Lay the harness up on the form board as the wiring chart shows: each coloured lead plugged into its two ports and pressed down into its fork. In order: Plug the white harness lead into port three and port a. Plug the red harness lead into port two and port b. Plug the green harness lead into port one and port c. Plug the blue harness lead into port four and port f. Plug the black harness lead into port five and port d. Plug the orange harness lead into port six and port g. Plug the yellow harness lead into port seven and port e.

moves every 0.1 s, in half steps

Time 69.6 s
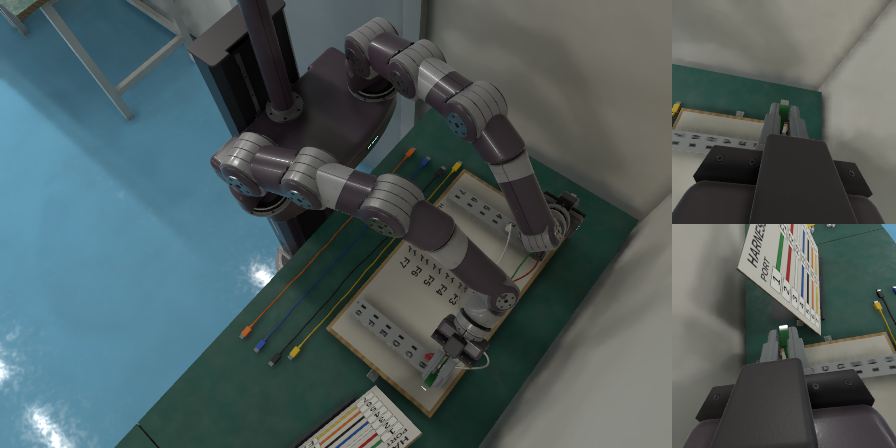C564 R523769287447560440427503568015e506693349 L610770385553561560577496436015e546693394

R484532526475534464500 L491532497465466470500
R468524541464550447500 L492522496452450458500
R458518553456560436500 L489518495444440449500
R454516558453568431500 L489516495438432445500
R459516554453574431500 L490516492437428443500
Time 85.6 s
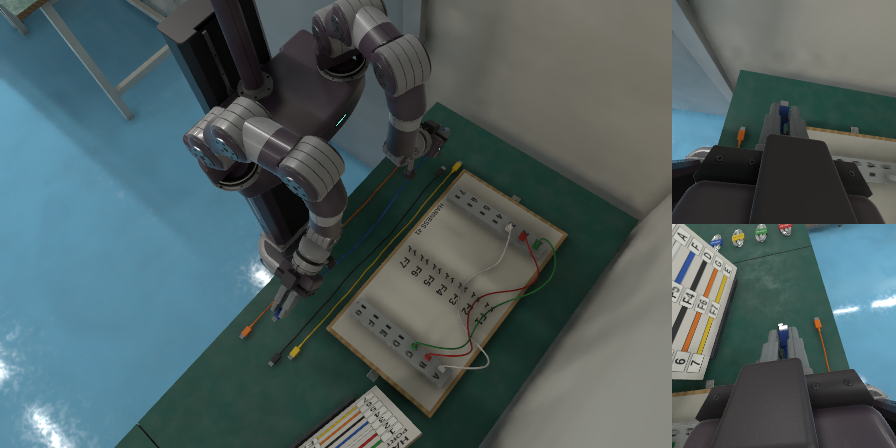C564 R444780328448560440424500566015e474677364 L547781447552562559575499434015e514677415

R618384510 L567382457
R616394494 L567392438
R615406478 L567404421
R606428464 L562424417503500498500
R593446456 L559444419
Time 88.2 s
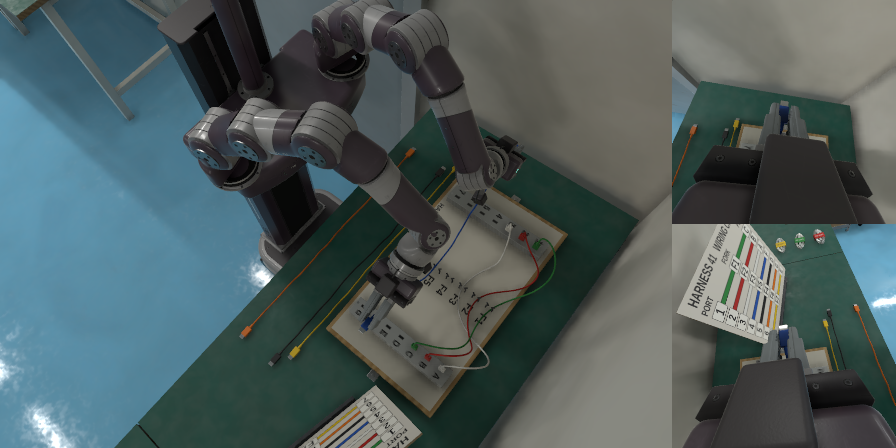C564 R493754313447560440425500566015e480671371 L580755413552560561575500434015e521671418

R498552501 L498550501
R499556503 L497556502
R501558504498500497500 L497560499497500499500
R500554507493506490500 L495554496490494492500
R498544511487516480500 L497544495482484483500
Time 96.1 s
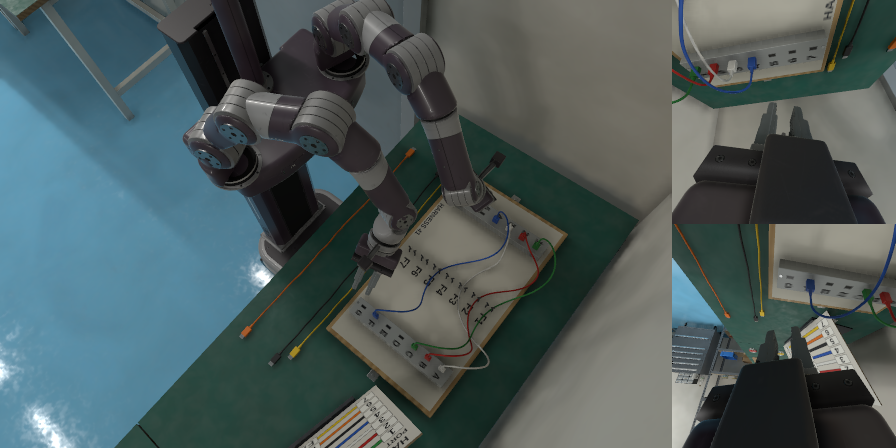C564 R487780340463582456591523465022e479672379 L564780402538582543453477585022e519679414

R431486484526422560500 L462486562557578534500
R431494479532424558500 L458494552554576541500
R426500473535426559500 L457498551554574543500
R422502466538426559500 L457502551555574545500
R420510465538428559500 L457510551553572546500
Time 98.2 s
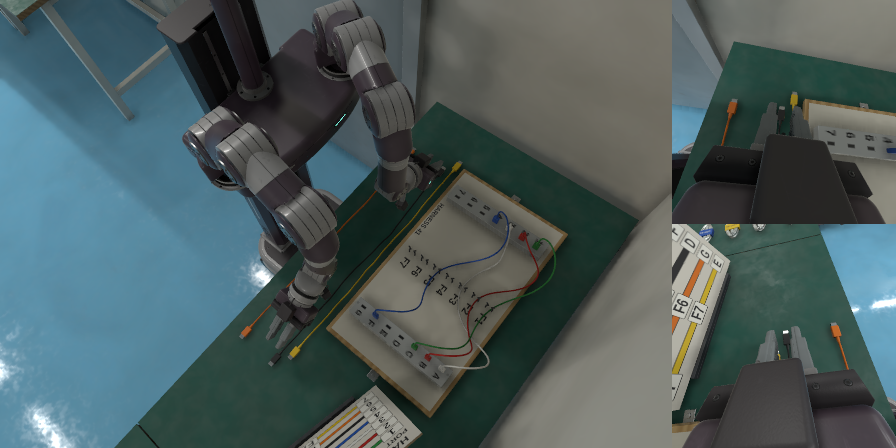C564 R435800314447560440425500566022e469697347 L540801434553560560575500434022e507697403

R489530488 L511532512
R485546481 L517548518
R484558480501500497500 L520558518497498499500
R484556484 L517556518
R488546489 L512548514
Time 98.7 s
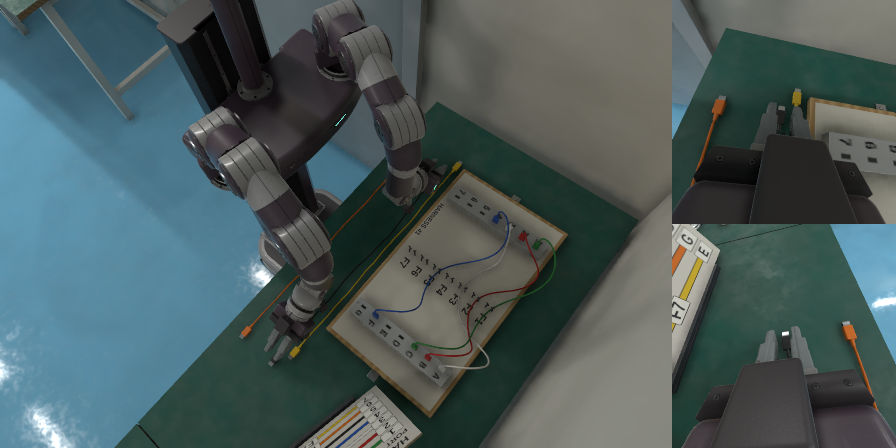C564 R431813309447560440426500567022e464710342 L544814438552560561576500435022e513710404

R494534494 L507536510
R497524499 L502526506
R498518501 L499520503
R498514501 L499516503
R499508503 L501508502
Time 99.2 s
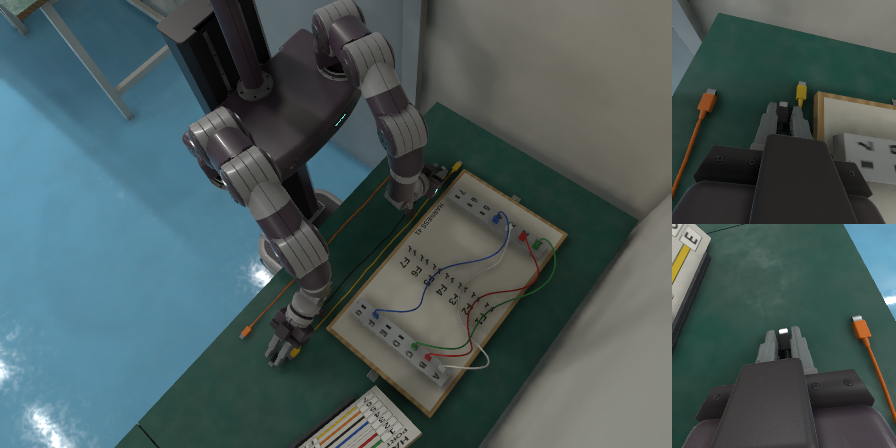C564 R430821308447560440425500567022e463717341 L545821439552560561576499435022e514718404

R501502502 L499504503
R499500503
hold
hold
R499500503500500500478 L501498502500500500478
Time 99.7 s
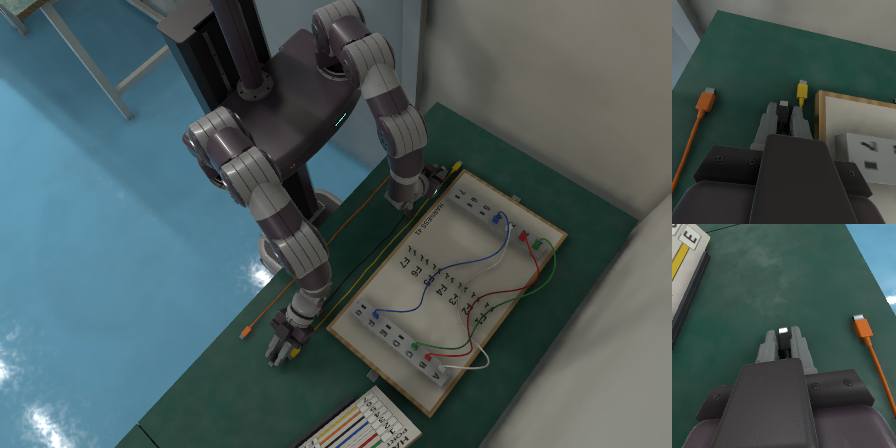C564 R430821308447560440425501567022e463718341 L545822439552560561576499435022e514718404

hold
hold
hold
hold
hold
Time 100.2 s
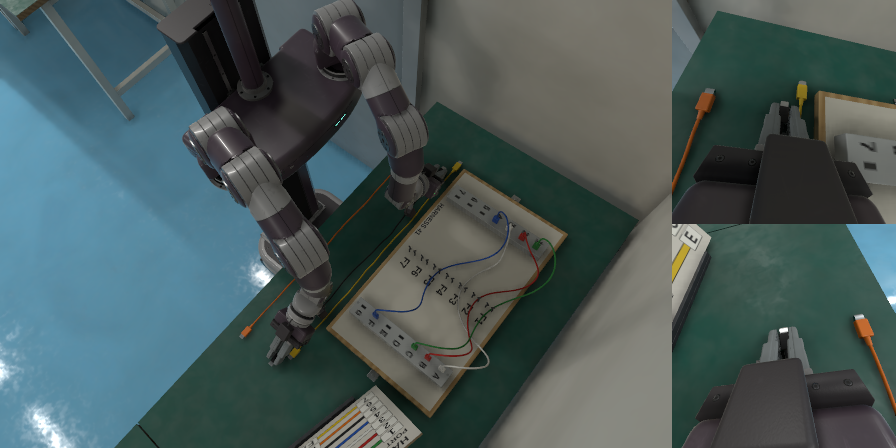C564 R430821308447560440425501566015e463718341 L546822439552560561576499435015e514718404

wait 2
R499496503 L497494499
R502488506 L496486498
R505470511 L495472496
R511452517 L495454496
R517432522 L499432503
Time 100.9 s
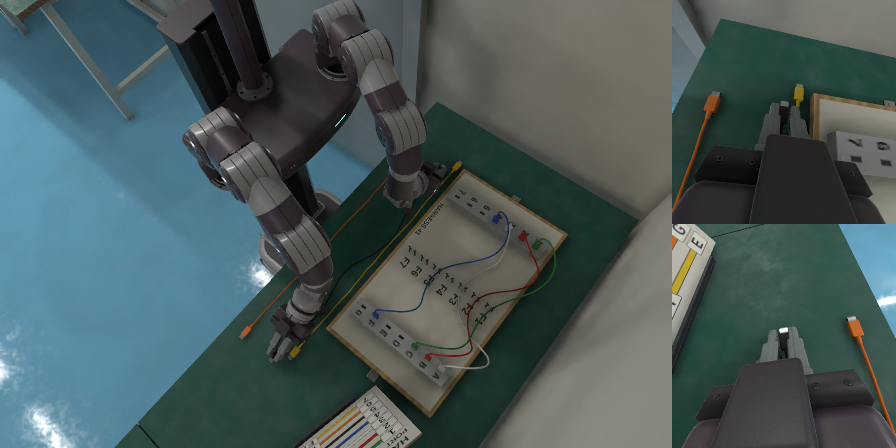C564 R432815310447560440425501566015e465712343 L545816438552560560576499435016e513712404

R525412526 L508412512
R540396534501500502500 L522398514
R557384538 L535386515
R576380541 L546380510503500501500
R592378539 L555378499
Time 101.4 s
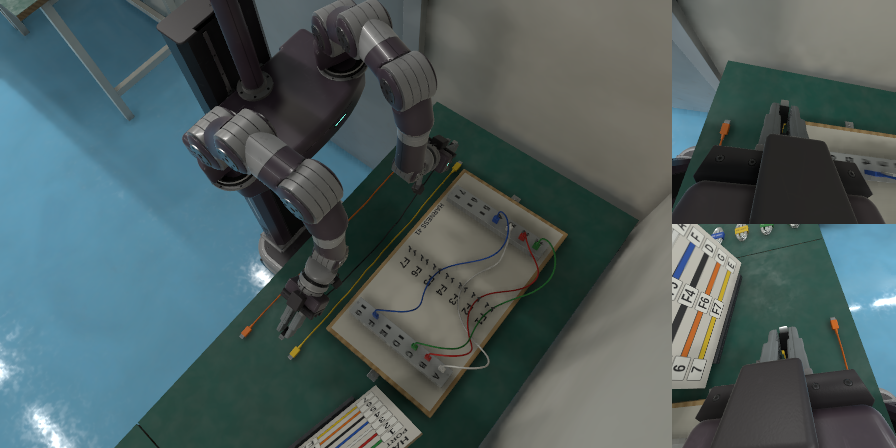C564 R446787319448561440424500566015e473683357 L552787440552561559575499434015e517683412

R602380530 L560380481
R608384516 L559382462
R611394497 L560392442502500499500
R614406479498500501500 L564404423
R605428465 L563424419
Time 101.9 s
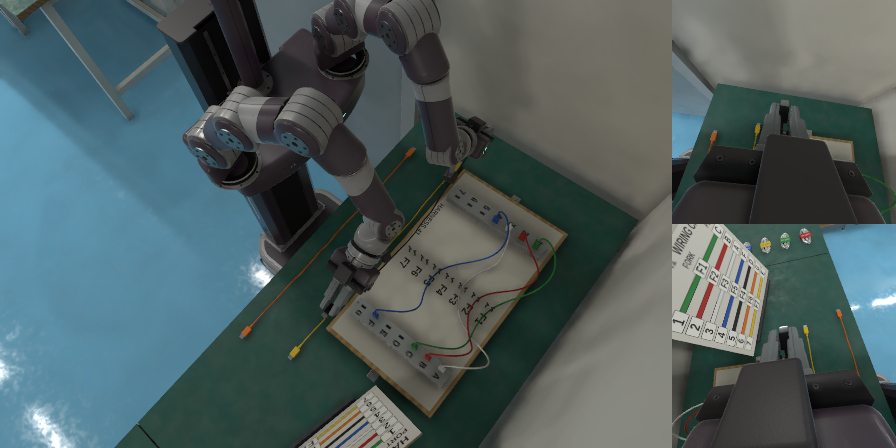C564 R475757321448561440425500566015e475664373 L569757427552561560575500434015e517663422

R593446456 L562444420
R580464453 L558464429
R563480455 L553480442
R548492460 L543492456
R536496468 L535496466
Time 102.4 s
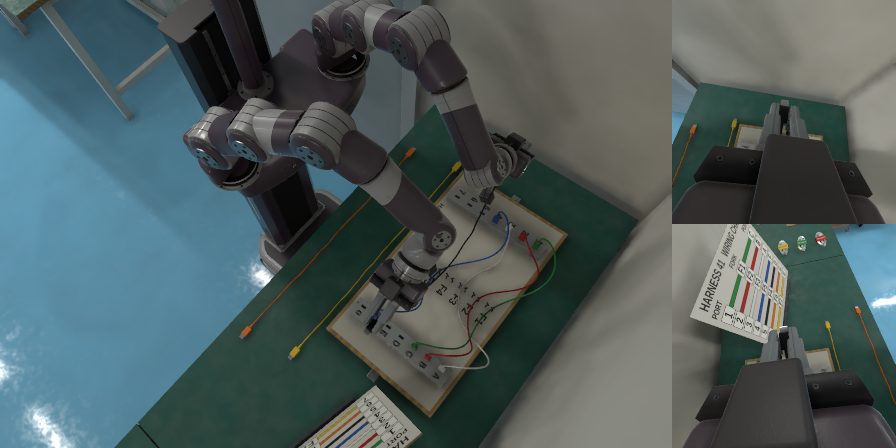C564 R496749309447560440425500566015e480671370 L584749410552561560575500434015e521670418

R525498476500498500500 L526498478
R514498485 L517498486
R507498496 L508498494
R502498499 L503500501500500500500
hold
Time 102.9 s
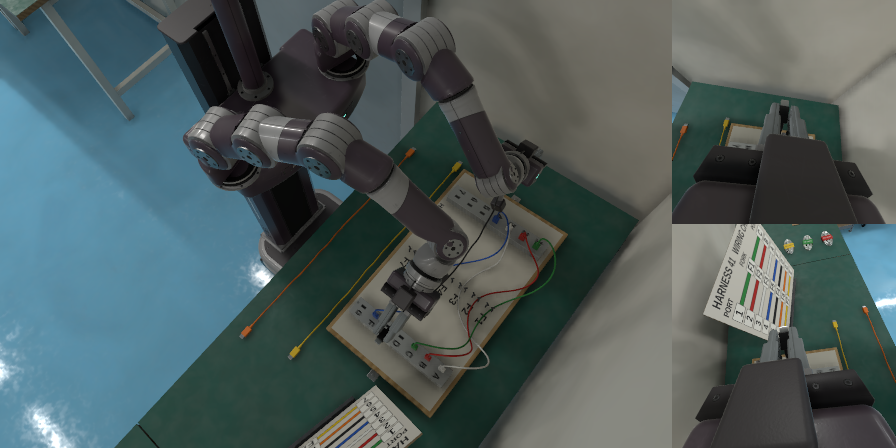C564 R500749305447560440425500566015e481674369 L588749406553560560575500434015e523674417

R498498501 L498498501
hold
hold
hold
hold
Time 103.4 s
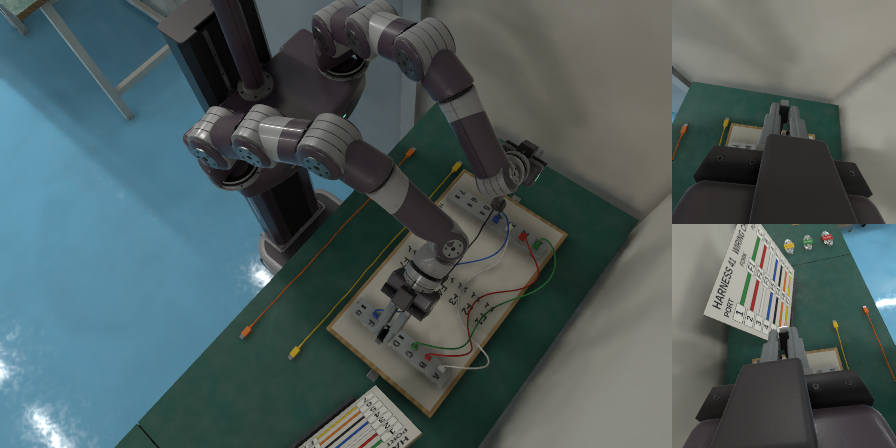C564 R500749305447560440425500566015e481674368 L588749406553560560575500434015e523674417

hold
hold
hold
R494498506 L493498507
R488498511 L486498512
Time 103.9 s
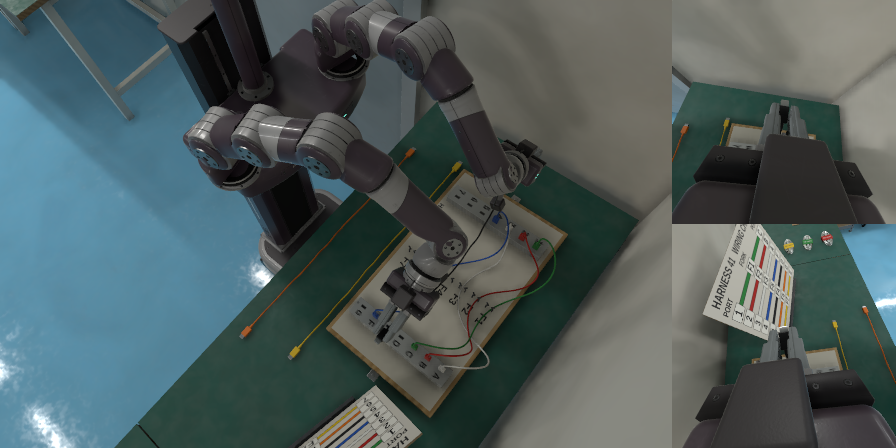C564 R499749306448560440424500566015e481674369 L588749406553560560575500434015e523674417

R477498520 L479498519
R467498527 L470498527
R457498536 L458498538
R444502545 L449504549
R427516549502502499500 L442518564498500504500
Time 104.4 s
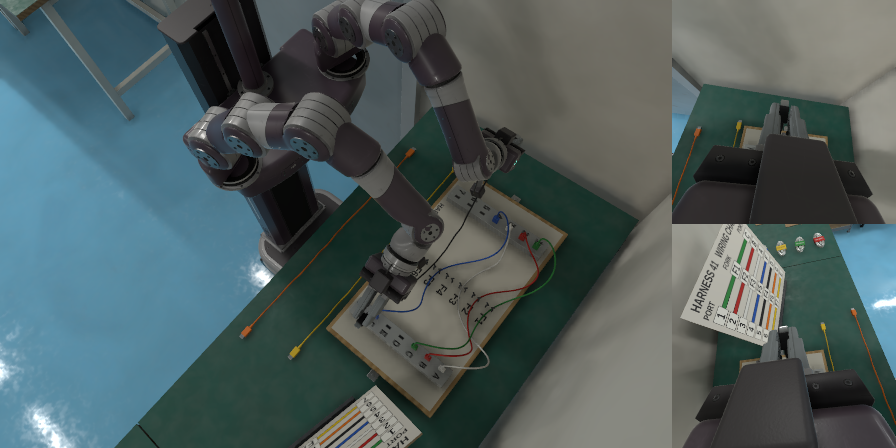C564 R488750315448560439424500565015e477666373 L577750416553561559575500434015e519666420

R415534550503502498500 L438534576496500505500
R402554552505502497500 L435554590494498506500
R393572553506502494500 L435572597493498507500
R392592547507502493500 L439592599491498508500
R396606539507502493500 L447606594488498511500
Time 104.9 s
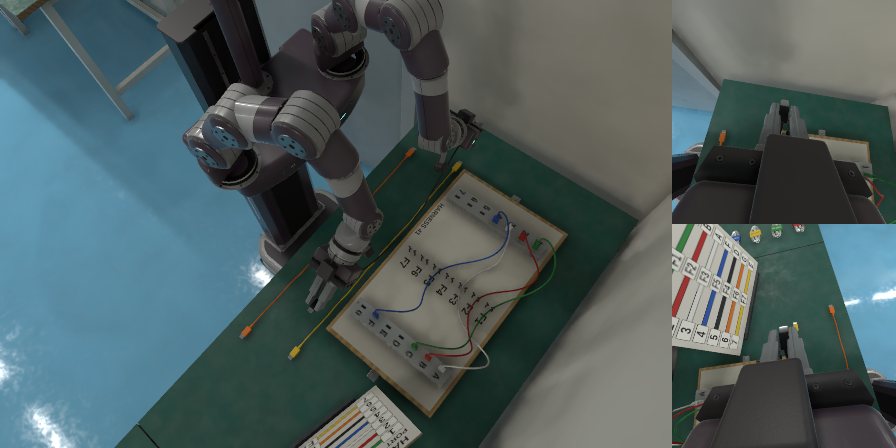C564 R461770328450565442425501566015e473665372 L561770441549567556575500434015e518664425

R409614533507500493500e519570456 L455614584486500512500e549560494
R423616528509500492500e520586450 L462616572487500513500
R438616523509500492500 L470616556488500511500
R451614516507500493500 L477614545488500508500
R465606512506500491500 L484604530488500508500
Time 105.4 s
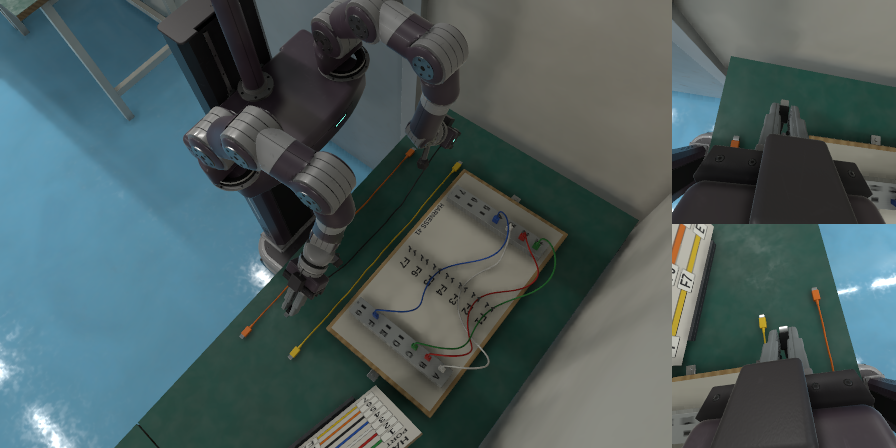C564 R443802334454571448425501567015e477690360 L553803458541577549576501435015e531686425

R477598506 L492596520490500507500
R486578497502498496500 L500578514
R492560491502498496500 L507562510496502501500
R493540490 L509540506
R496524493 L506522506
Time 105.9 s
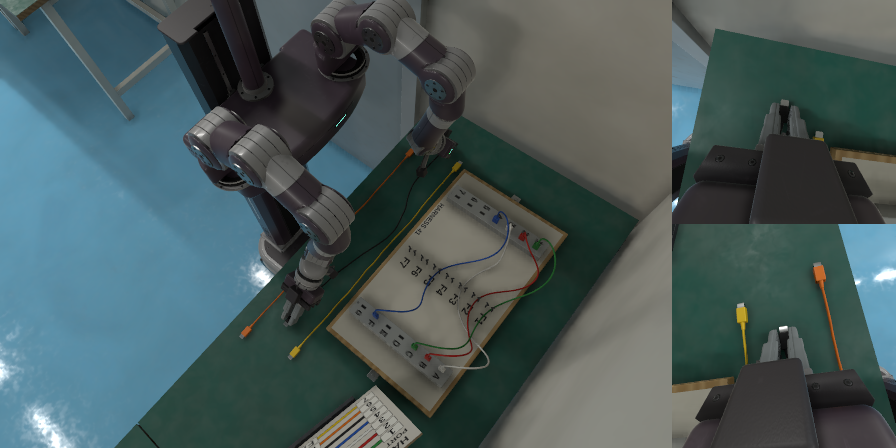C564 R439820332456574449425501566015e475710354 L554820461540580546576500435015e538705428

R496510498 L502508503
L501500502500500500500
L500498500
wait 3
R500498500
hold
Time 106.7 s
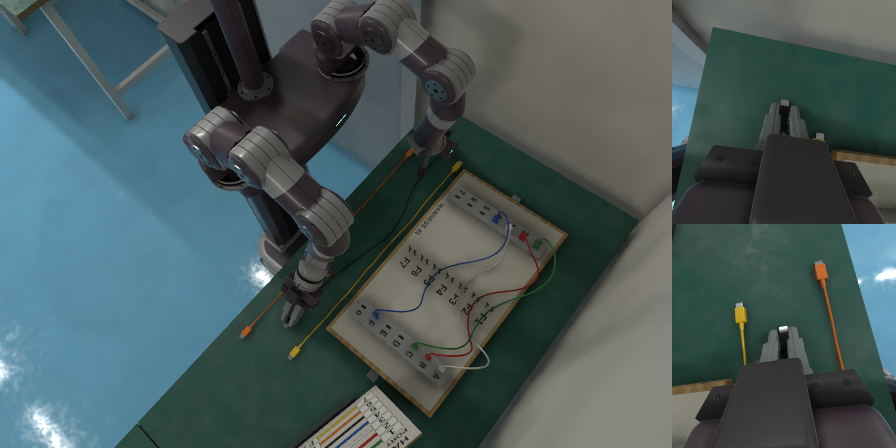C564 R439821332456574449425502566015e475711354 L554821462539580546576500435015e538707428

R500498500
hold
hold
R498498501500500500510 L498498501500500500510
R498498501500500500507 L498498501500500500507
hold
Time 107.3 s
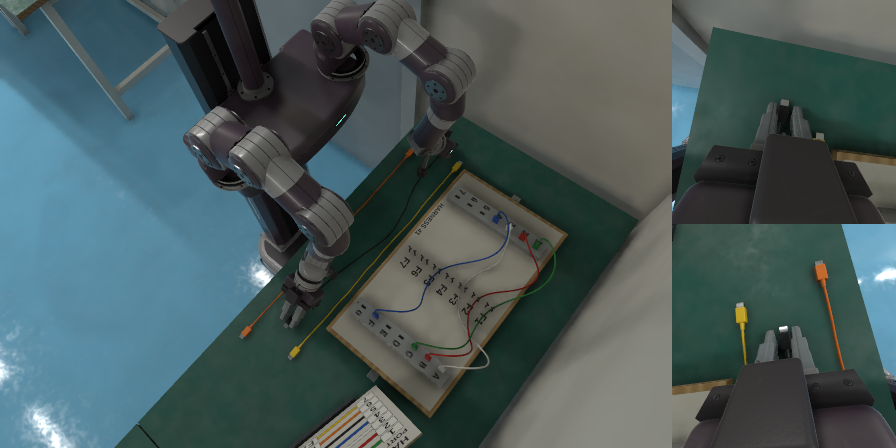C564 R439821332456574449425502566022e475711354 L554821462539580546576500435022e538706428

hold
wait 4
R498500501495500503500 L499500503506500494500
R498500501491500508500 L501500502512502489500
R499498503489502512500 L500500500520502484500
R501498502486500515500 L498500501523500480500
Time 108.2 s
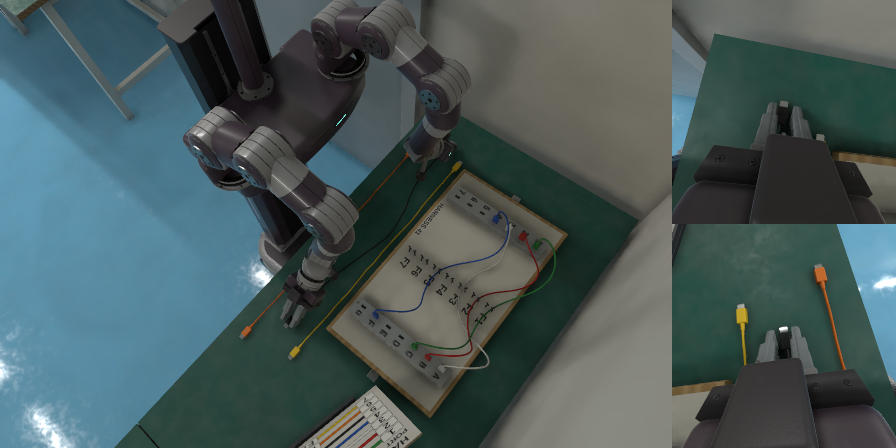C564 R440821332452568445425501566022e478714357 L554821462545572552575501434022e535711423

R499500503487500513500 L498500501521500481500
R499498503490500510500 L498500501516502484500
hold
R498498501498500501500
hold
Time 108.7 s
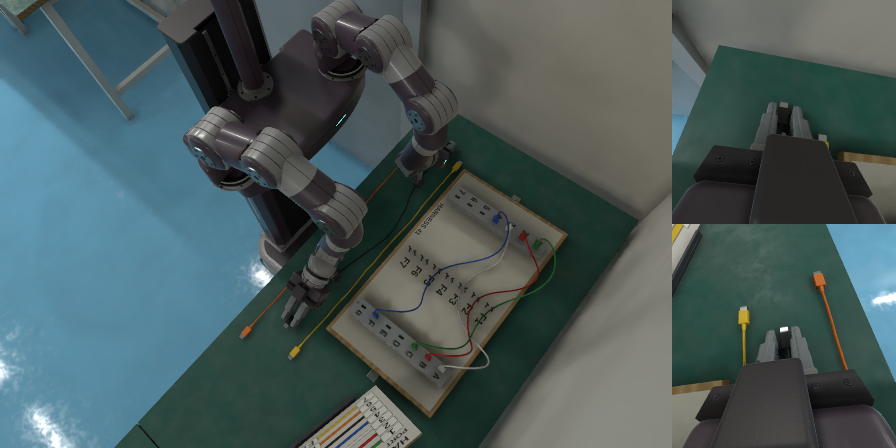C564 R440821332447560440425501566022e481719361 L554822462553561560575500434022e530719418

hold
R498500501500500500478 L499498503500500500478
hold
hold
hold
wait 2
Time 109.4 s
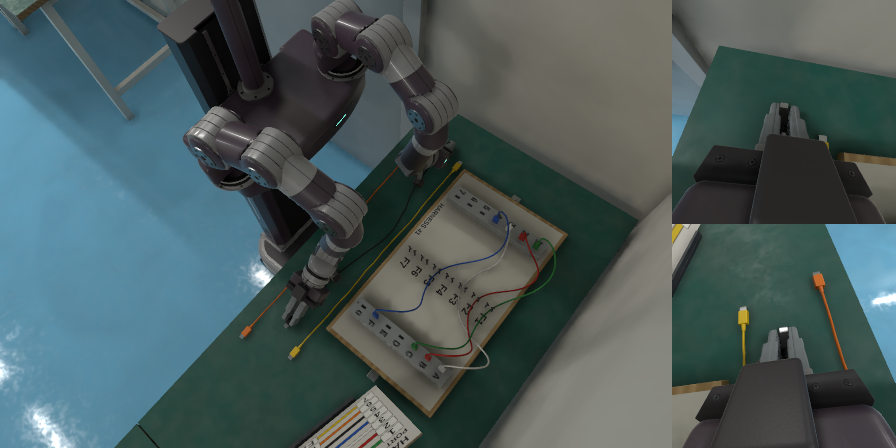C564 R440821332447560440425500566015e481719361 L554822462553561560575500434015e530718418

R502490503 L498490497
R503480505 L494478494
R504462509 L491462494
R507444510 L492444491
R512422507 L495424489
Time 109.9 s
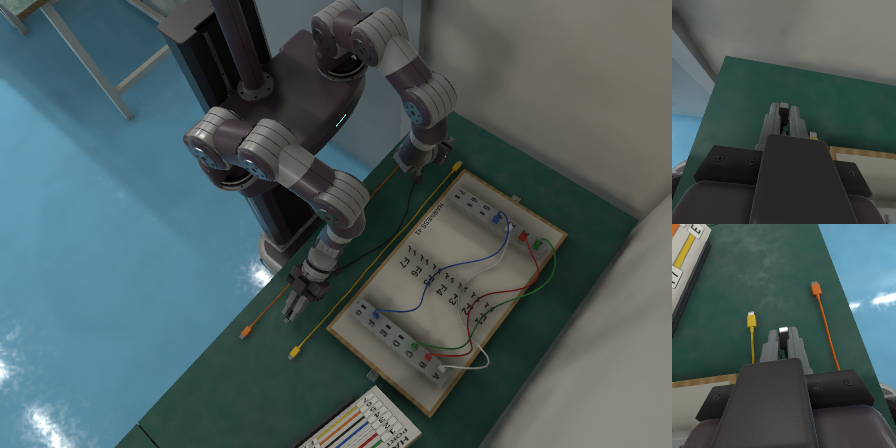C564 R442811334448561440425501566015e482711363 L552812460553561559575500433015e528710417

R517404500 L501406487502498499500
R528392495 L510392476
R541384489 L516382463
R556378484 L524378450
R569378477 L532380437503498498500
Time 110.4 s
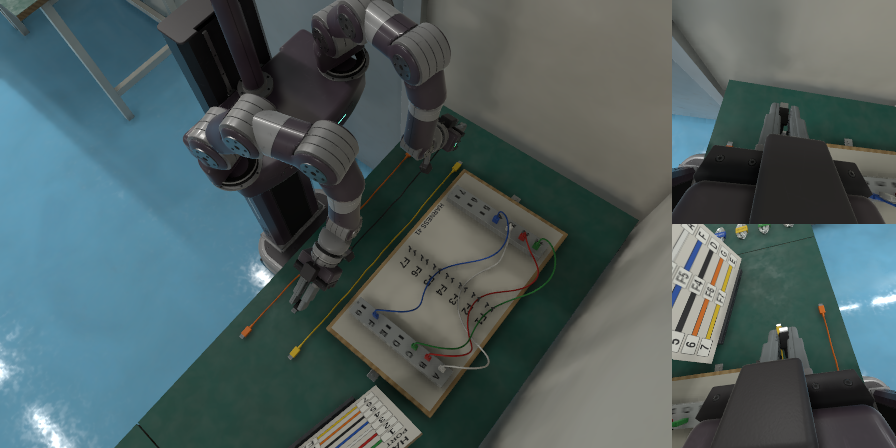C564 R453780331448561440425501566015e480680369 L557781449553561559575500434015e522680419

R584380470 L540382424
R596386464499500503500 L547386413
R605400455 L556398404
R607416452 L564414401
R601436449 L565436407
